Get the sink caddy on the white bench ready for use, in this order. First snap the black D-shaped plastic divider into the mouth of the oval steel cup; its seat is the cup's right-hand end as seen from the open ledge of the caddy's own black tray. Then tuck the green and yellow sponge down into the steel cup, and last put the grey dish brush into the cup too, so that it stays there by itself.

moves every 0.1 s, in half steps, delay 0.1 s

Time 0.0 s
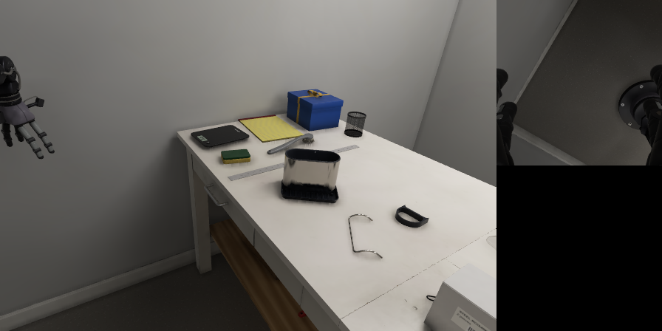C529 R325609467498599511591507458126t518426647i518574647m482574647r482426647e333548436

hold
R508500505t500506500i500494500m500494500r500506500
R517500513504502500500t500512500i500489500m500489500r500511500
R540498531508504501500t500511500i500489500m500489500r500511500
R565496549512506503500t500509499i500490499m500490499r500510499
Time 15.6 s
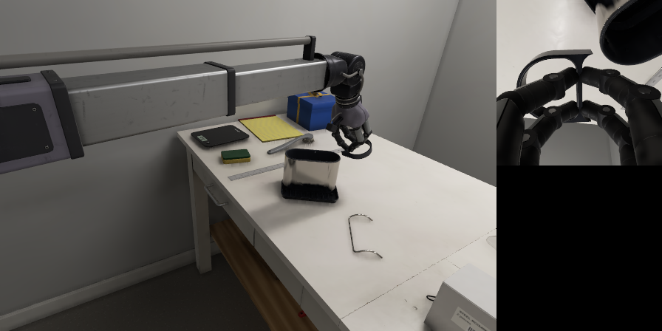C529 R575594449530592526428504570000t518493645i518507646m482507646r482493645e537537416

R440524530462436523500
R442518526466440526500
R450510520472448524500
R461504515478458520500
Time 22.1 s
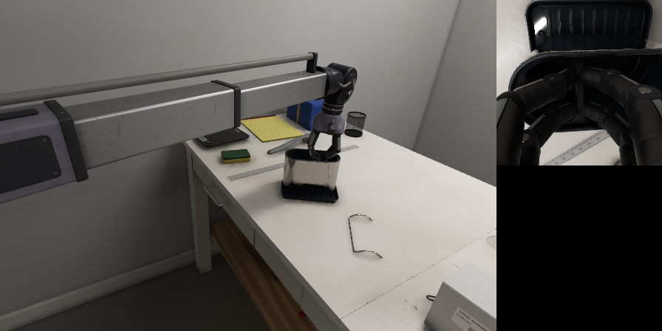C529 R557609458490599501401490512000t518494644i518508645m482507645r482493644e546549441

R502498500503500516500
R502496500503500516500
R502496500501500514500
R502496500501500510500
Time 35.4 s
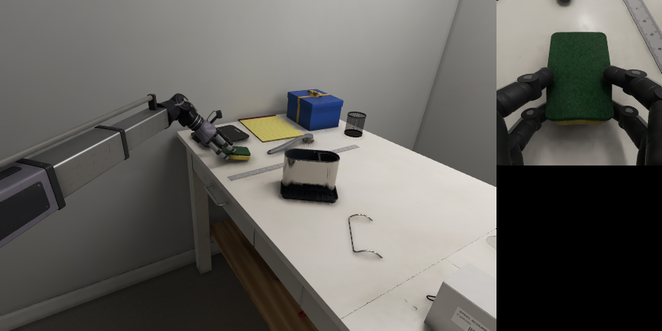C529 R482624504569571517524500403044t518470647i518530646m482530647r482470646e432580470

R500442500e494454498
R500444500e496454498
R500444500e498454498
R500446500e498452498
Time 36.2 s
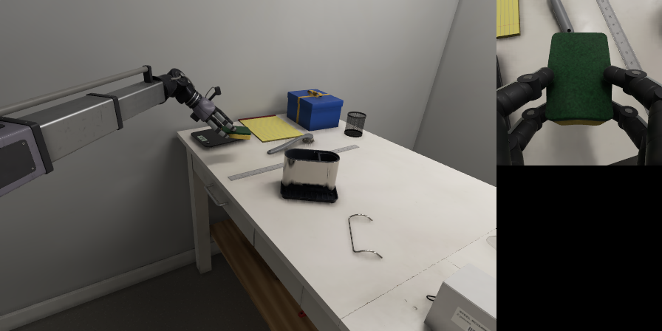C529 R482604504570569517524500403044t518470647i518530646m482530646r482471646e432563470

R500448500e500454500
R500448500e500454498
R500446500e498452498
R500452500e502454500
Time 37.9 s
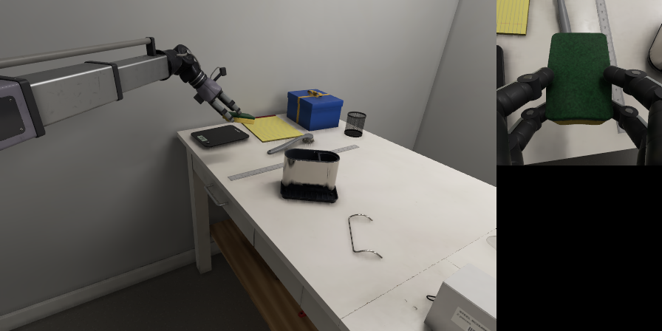C529 R487591501561577520550482415044t518470647i518530646m482530647r482470647e441544465

R543520467460426503500r500505499
R542518469464424499500
R540514469468422496500
R542512469470420494500
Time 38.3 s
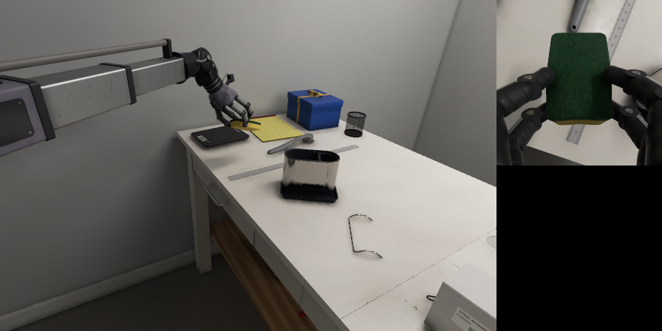C529 R495595494548583528584465458044t518470647i518530646m482530647r482470647e455544455

R543508467475420490500
R540504469479422488500
R538500469481422485500
R540496469485422481500
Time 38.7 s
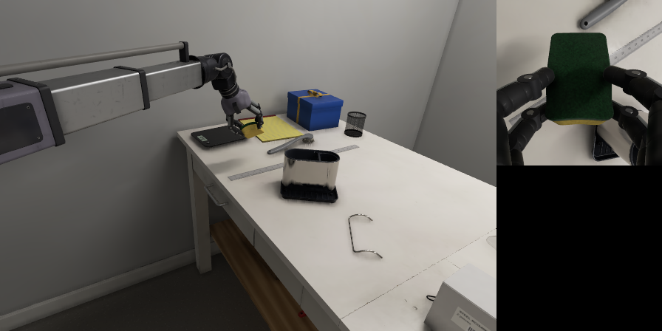C529 R503596488536585538588455515044t518470647i518530646m482530647r482470647e468544443

R542494469490422477500
R540490469492424473500
R540488469494426469500
R543484467497428466500
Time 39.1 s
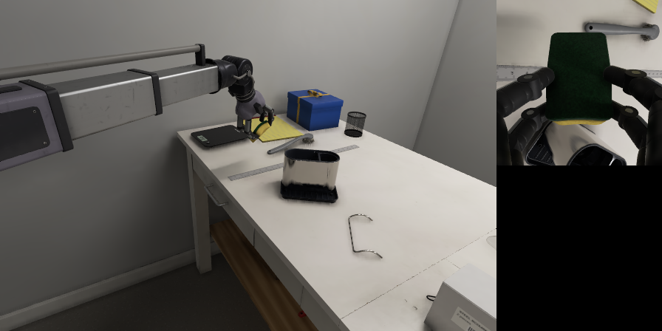C529 R511594482527582550558444559044t518470647i518530646m482530647r482470647e479544431

R545482465499432462500
R545480463501432458500
R545478463501434456500r500506498
R547476461502436452500
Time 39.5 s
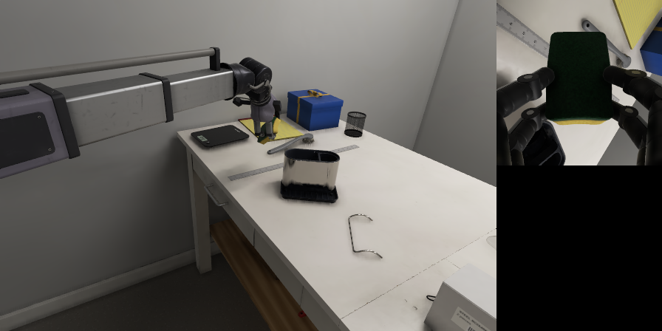C529 R519591476523576561515435575044t518470647i518530646m482530647r482470647e487544421

R547472461504442450500
R547472461504444448500m500495498r500504499
R547470459504446446500
R547470457502448444500r500504500
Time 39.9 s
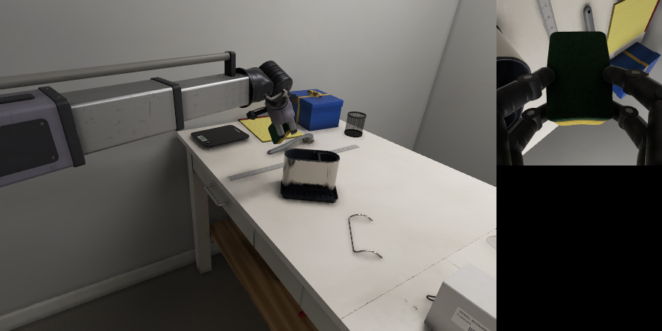C529 R530584467521565573455440566044t518470647i518530646m482530646r482471646e499544405

R545470457502452442500m500495499r500504500
R545470457504452440500r500504500
R541474459504454442500
R539478461502452444500m500496500
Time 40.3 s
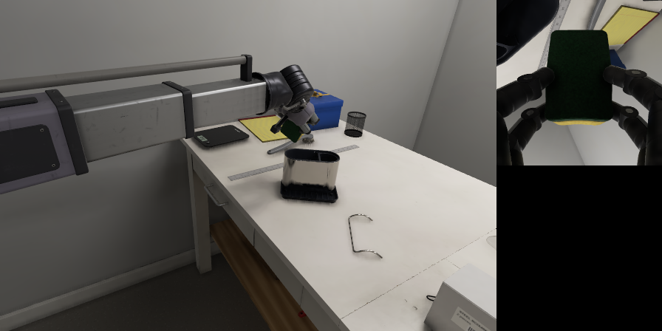C529 R539578458519555581416466543044t518470647i518530646m482529646r482470647e507544393

R532490468496450448500
R530506478487450453500
R520532496476462470500m500495500
R511556513463478487500
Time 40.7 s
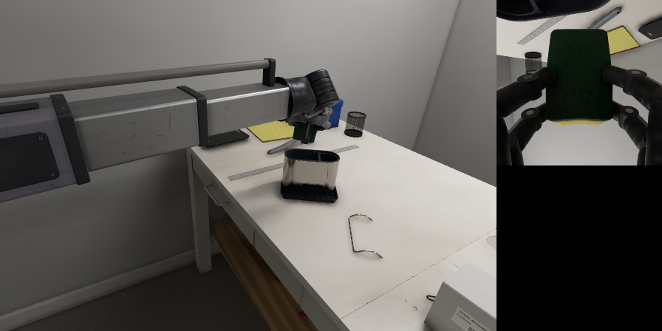C529 R544579454510557581401497514044t518470647i518530646m482530646r482470647e518544389

R504568522454492499500
R502566522454498505500
R503558518456500505500
R503552516460500505500
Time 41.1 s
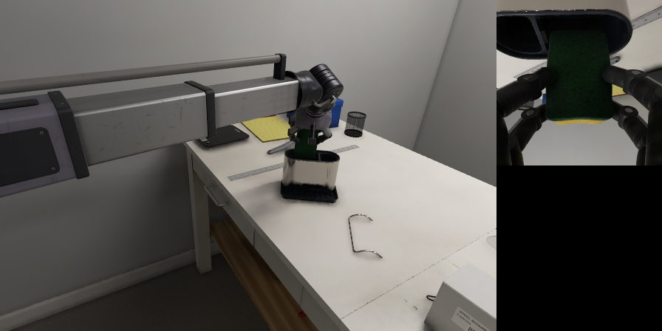C529 R545593457506580560401499511044t518470647i518530646m482530647r482470647e522544405

R501544514460500503500
R501538512462500503500
R501532508462500503500
R502526506464500503500m500495499
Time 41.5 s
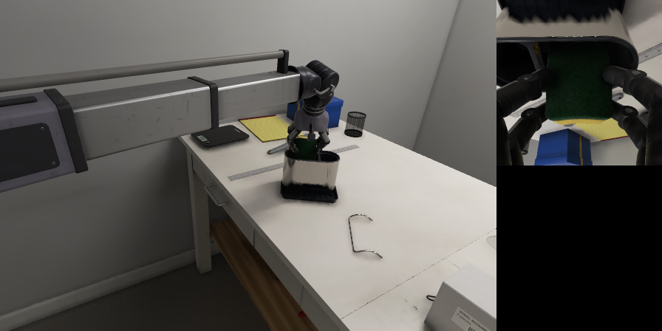C529 R545601459503593537401499511044t518470647i518530646m482530647r482470647e524544420

R502520506464500503500
R502516506466500503500
R502512504470500504500r500505499
R502508502474502502500
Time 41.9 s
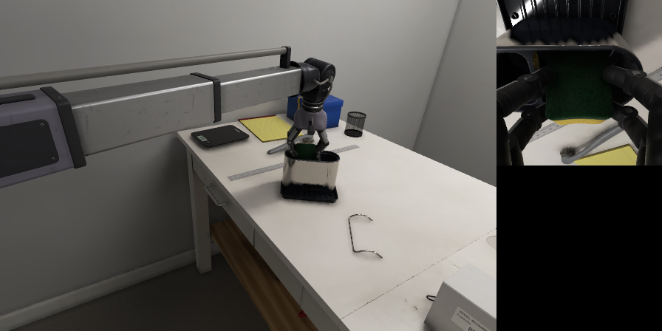C529 R546605459501599513401499511044t518470647i518530646m482530647r482470647e527544434

R500504502482502501500
R500502502488502499500
R500500500494500500500
Rm500495498
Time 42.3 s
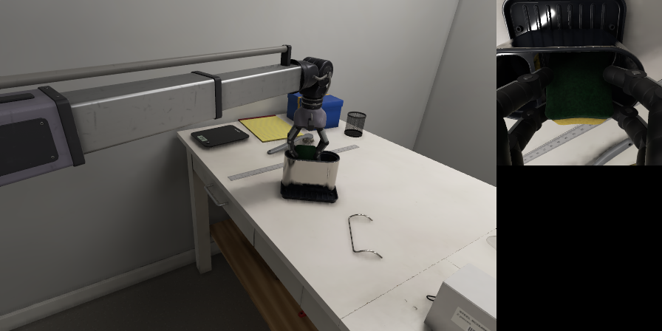C529 R546606459501600504401500512044t518470647i518530646m482530647r482470647e527544440

hold
hold
Rt500496500i500504500m500501499r500501499
Rt500490500i500510500m500508500r500494500
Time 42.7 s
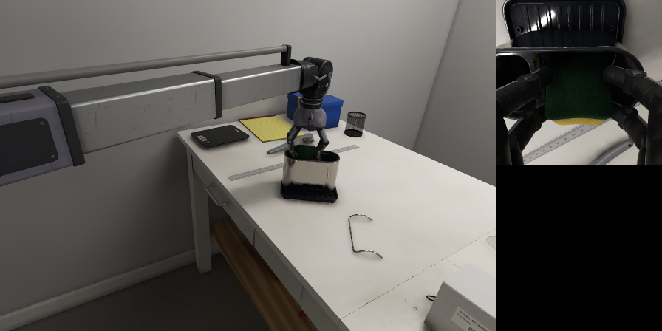C529 R546606459501600504401500512045t518469647i518531646m482530646r482470646e527544440

Rt500488500i500512500m500512500r500488500
Rm500512500r500488500
Rt500495500i500505500m500509500r500491500
Rt500496500m500505500r500496500
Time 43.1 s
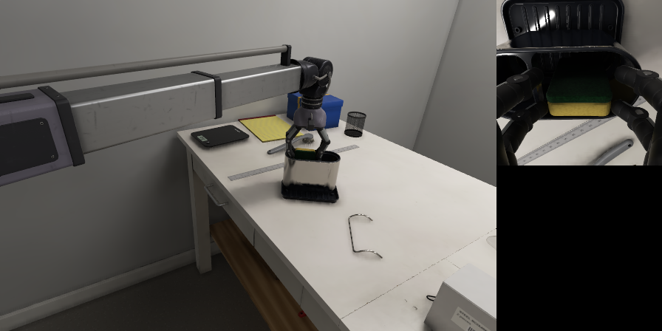C529 R546606459501600504401500512065t518460646i518542647m482540646r482457647e527544439

Rt500495500m500505500r500499500
Rm500506500r500501500
Rt500494500m500506501
Rm500507501
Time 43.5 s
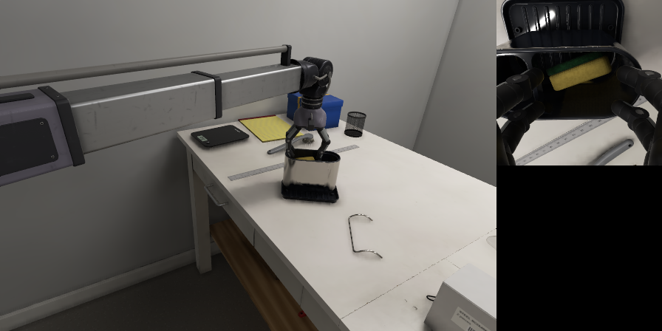C529 R546606459501600504401500512067t518459646i518542647m482541646r482456647e527544439

Rt500499500r500501500
Rt500502500
hold
R500500500502500500500
R500498500508500501500m500501500
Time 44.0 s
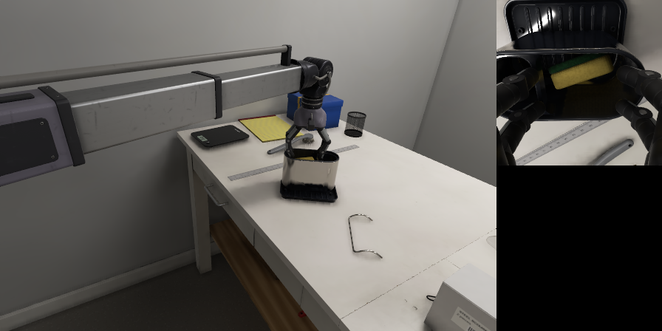C529 R546606459501600504401500512070t518457646i518542647m482545647r482457647e527544439

R498496498520498499500
R496490496536498499500m500499499
R497480492548498496500m500498500
R497464488559500494500m500497500
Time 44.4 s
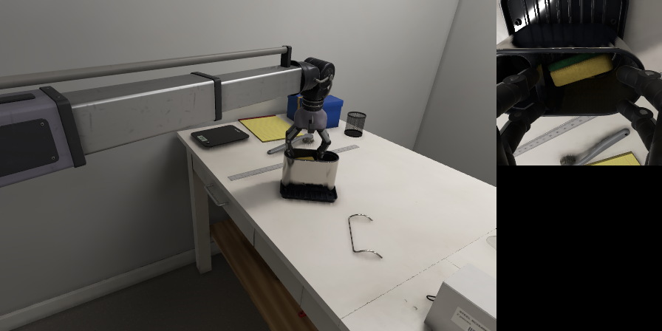C529 R545604459501598521401499511069t518457646i518542647m482545647r482457647e526544427

R497450486563504495500m500498500
R497444490558516498500
R498446500548530506500t500504500i500496500m500497500r500504500
R499464516533544517500t500510500i500490500m500491500r500510500
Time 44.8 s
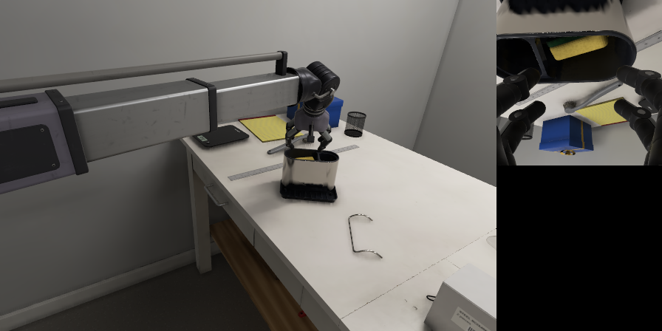C529 R545594458507581558402496517069t518457646i518542647m482543647r482457647e520544406

R498480530520554528500t500512500i500488500m500488500r500512500
R495490538514558533500t500511500i500489500m500488500r500512500
R495494540514560533500t500506500i500491499m500491499r500509499
R493496542512560533500t500501500i500499500m500499500r500501500
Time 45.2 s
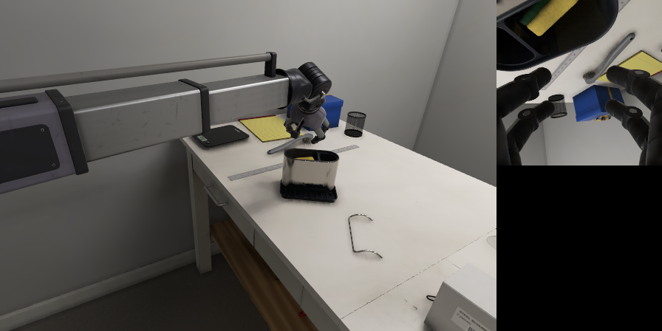C529 R545590464516574565417474550044t518470646i518530647m482531647r482469647e515544409

R491498545513560535500t500502499i500497499m500497499r500503499
R493498546515560535500t500513496i500482495m500482495r500518495
R490496549517560535500t500500501i500499500m500499500r500501500
R488496551519562536500t500497501i500504501
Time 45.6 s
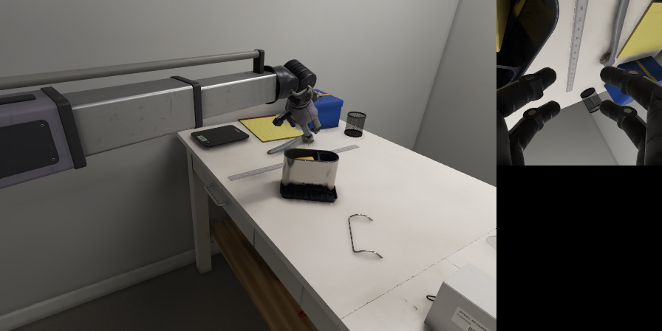C529 R544589474526573563454452575026t518478644i518520644m482521644r482480644e509544419

R486498553519562538500t500494502
R488498551521560538500
R488496553523560538500
R486498555525562540500
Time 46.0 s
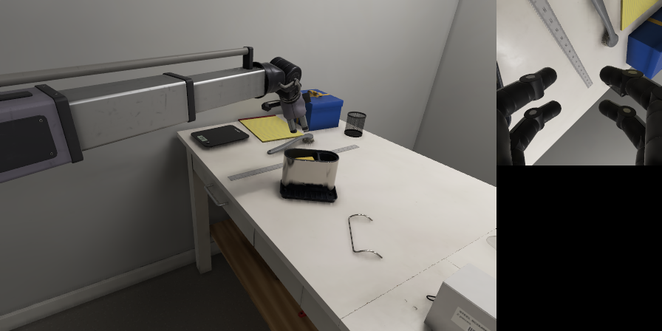C529 R542589483533572561496437577039t518472646i518527646m482528646r482473646e504544428

R484500557525564542500
R488502555525562542500
R488502555525562542500
R490506553525562542500
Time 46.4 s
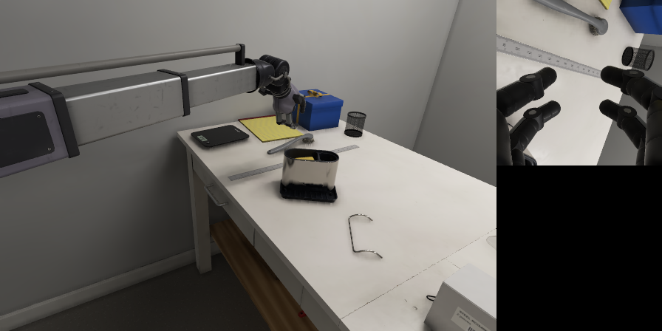C529 R539588496539572557552432551039t518472647i518528646m482528646r482472646e499544443

R488508553523564542500
R490510551523564542500
R492512550523564542500
R494512550521566540500
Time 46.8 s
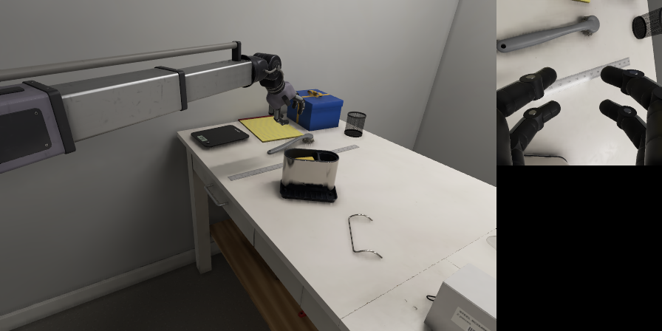C529 R537590507541575551584447509039t518472647i518528646m482528646r482472646e496544457

R494514548519568538500
R494514548519568538500
R497514546519570536500
R497512544520570532500
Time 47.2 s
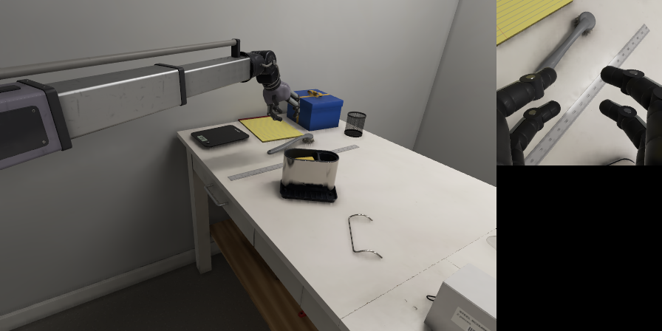C529 R536593515543579543589470467039t518472647i518528646m482528646r482472646e496544468

R495510542520568528500
R495508534516558521500
R498506526513546517500
R499504520509530511500
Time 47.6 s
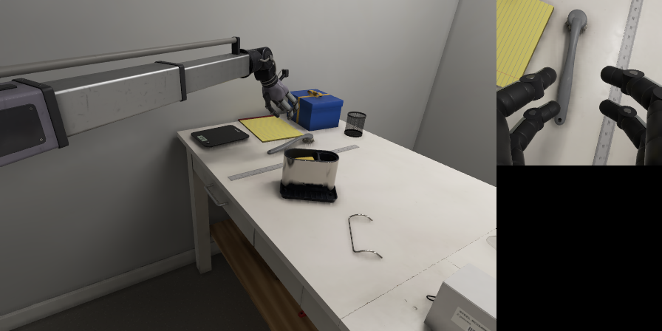C529 R536595523545583534568493427039t518472647i518528646m482528646r482472646e495544481

R499502512506518506500
hold
hold
hold
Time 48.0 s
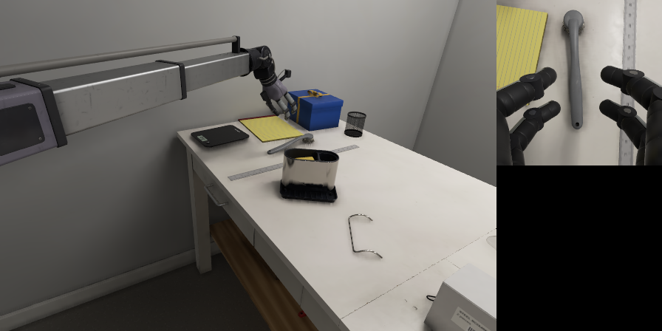C529 R535596526545584530556500417039t518472647i518528646m482528646r482472646e495544486

R498500502
R496500504
R494500506500498500500
R494500506
hold
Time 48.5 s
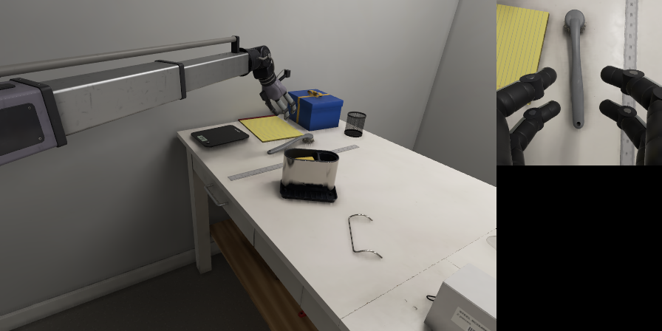C529 R534596527545584531557500418039t518472647i518528646m482528646r482472646e494544486

hold
hold
hold
R500506500e500508500
R500520500e500520500
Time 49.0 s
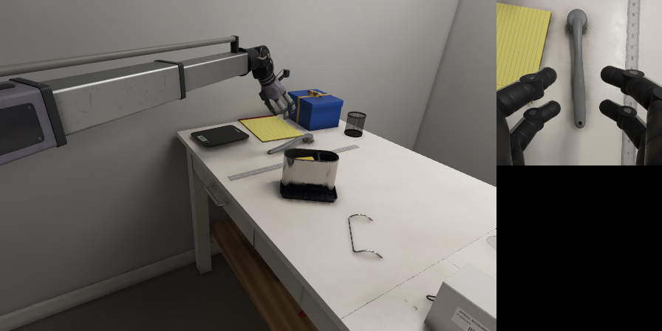C529 R534596527545584531557500418039t518472647i518528646m482528646r482472646e494544487

R500534500e500536500
R500546500e502542502
R500558500e506546504
R500562500e508548505
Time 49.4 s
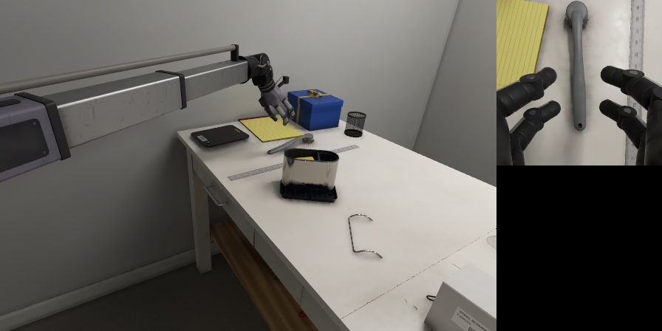C529 R534604527544584530557500418039t518472647i518528646m482528646r482472646e494552487

R500558500e504546504
R500554500e500546500
R500554500e500546500
R500556500e502546502
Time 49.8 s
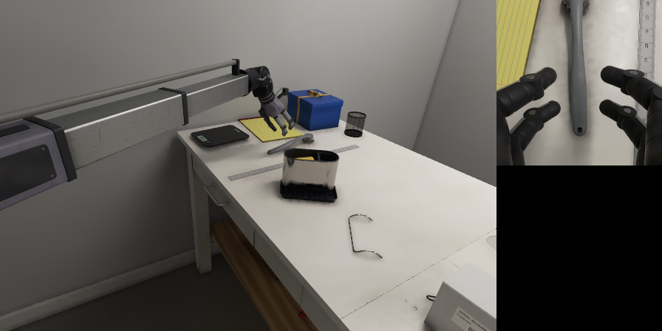C529 R534615527544585530557500418039t518472647i518528646m482528646r482472646e494562487

R500556500e502546502
R500552500e500546500
R500554500e500546500
R500552500e500546500
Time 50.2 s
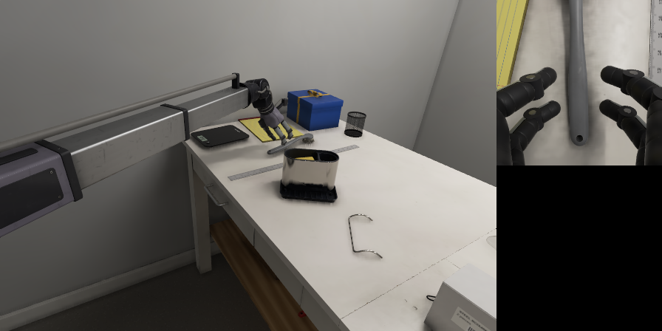C529 R534625527544585530557500418039t518472647i518528646m482528646r482472646e494572487

R500546500e498546498
R500534500e494540496
R500518500e496520498
hold
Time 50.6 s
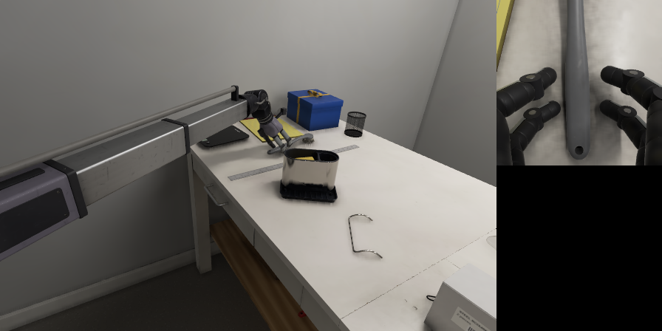C529 R534631527545584531557500418039t518472647i518528646m482528646r482472646e494580487

hold
Rt500502500i500499501m500499501r500501501
Rt500507500i500494500m500494500r500506500
Rt500511500i500489500m500489500r500511500
Rt500503499i500495499m500495499r500505499
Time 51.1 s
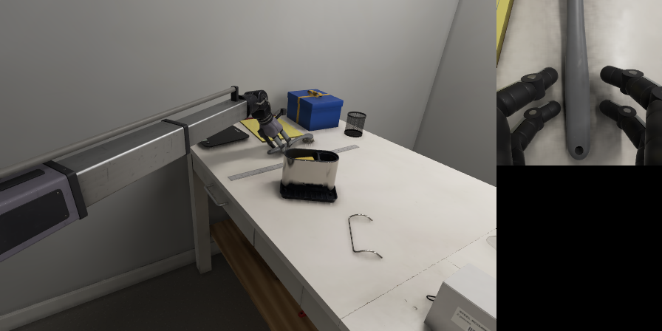C529 R534631527545584531557500418032t518476647i518525647m482526647r482474647e494580487

Rt500507498i500489497m500488497r500512497
Rt500512496i500482494m500482494r500518494
Rt500514495i500481493m500481493r500520493
Rt500509497i500488496
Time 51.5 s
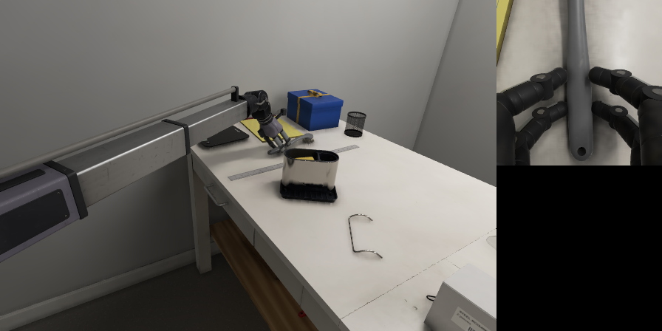C529 R534632527545584531557500418012t518485645i518513644m482518645r482482645e494580487

Rt500503499m500483494r500517494
R496500498t500497501i500504502m500490497r500510497
R490500495t500492503i500511504m500498500r500502500
R481500489
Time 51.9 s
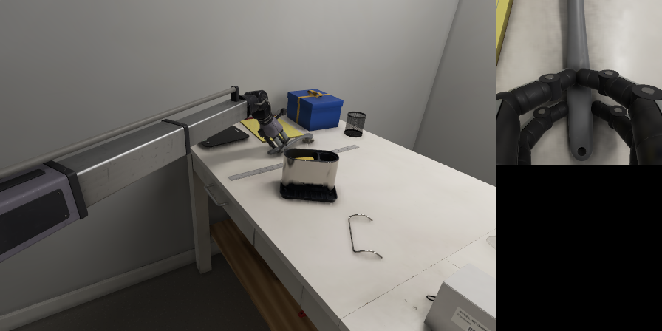C529 R534632527545584531557500418000t518490643i518506642m482518646r482482646e493580486

R473500482t500498501i500503501m500493498r500507498
R466500475t500506498i500492497m500485495r500514495
R462500473t500509496i500487494m500482493r500518493
R464500473m500482493
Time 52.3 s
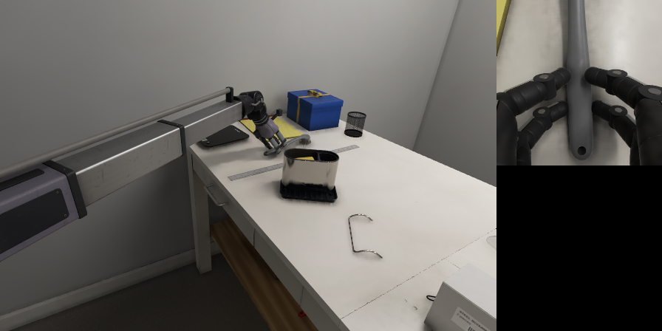C529 R528632523545584531557500418004t518489644i518509643m482518646r482482646e487580481

R470500478t500502499i500496499m500484494r500516494
R479500484t500496502i500505503m500491497r500509497
R487500491t500492503i500511504m500498499r500502499
R494500496t500491503i500513504m500500499r500500499
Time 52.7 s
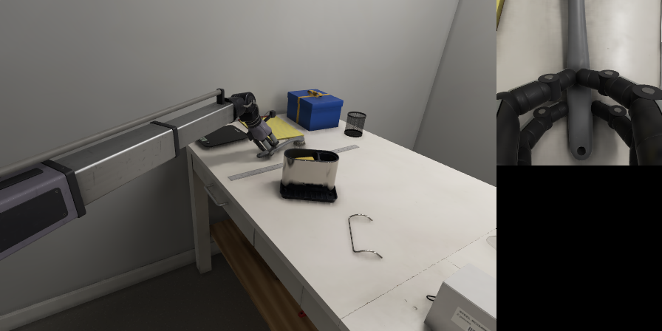C529 R522631519545584531557500418001t518489644i518506642m482518646r482482646e482580478

Rt500489502i500514503m500504500r500495500
Rt500488501i500514502m500508501r500492501
Ri500511501m500508501r500492501
Rr500494501
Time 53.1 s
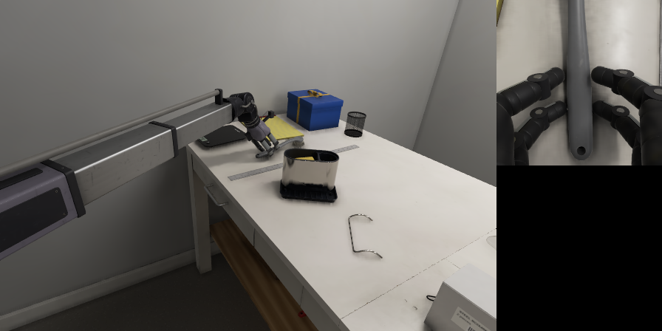C529 R522631518545584531557500418031t518475646i518523646m482523646r482477646e482580478

Rm500505500r500495500
Rr500495500
hold
Rm500503501r500496501
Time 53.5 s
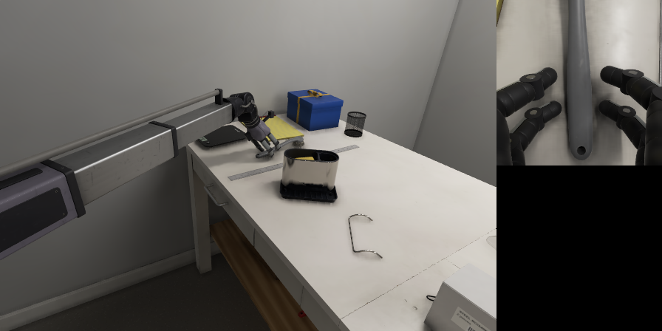C529 R522632518545584531557500418039t518473646i518528646m482528646r482472646e482580478

Rm500502501
hold
Rr500498501
hold
R500494500e500492500
R500478500r500499501e500478500
R500460500m500500501e500462500
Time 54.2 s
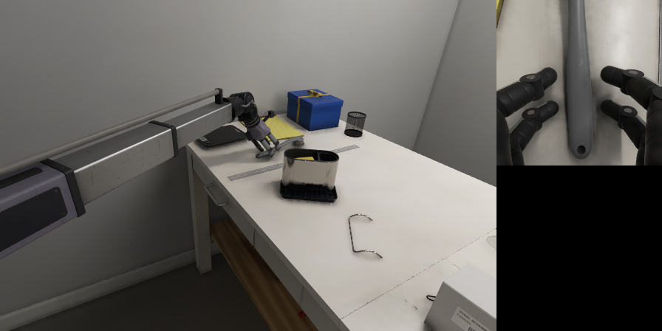C529 R522630518545584531557500418039t518473646i518528646m482530647r482470647e482578478

R500452500m500499500r500502500e500454500
R500460500e500460500
R500476502r500502499e500476500
R500492500
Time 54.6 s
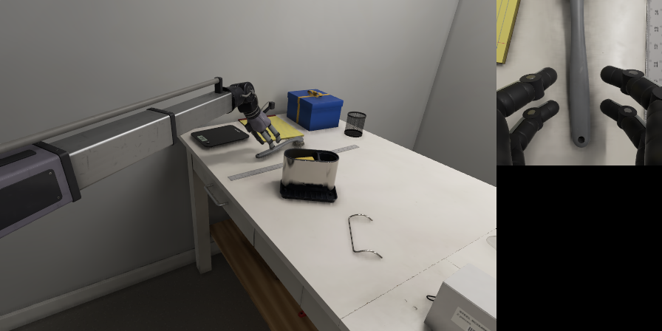C529 R522622518545584531557500418039t518473646i518528646m482529647r482471647e482570478

hold
hold
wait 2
R504502502500500502500
R510506507498500504500
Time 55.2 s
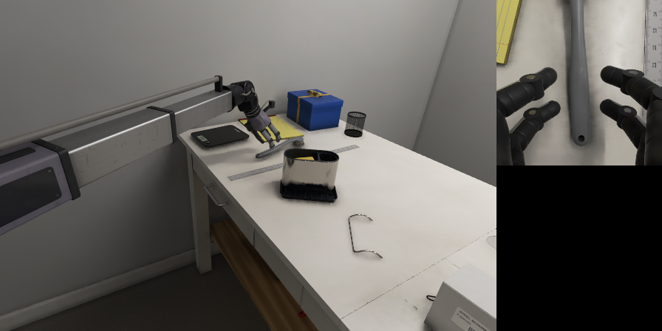C529 R522622518545584531557500418039t518473646i518528646m482529647r482472646e482570478

R519512513495500510500
R525516518495498514500
R532518522495498518500
R536518525495498520500
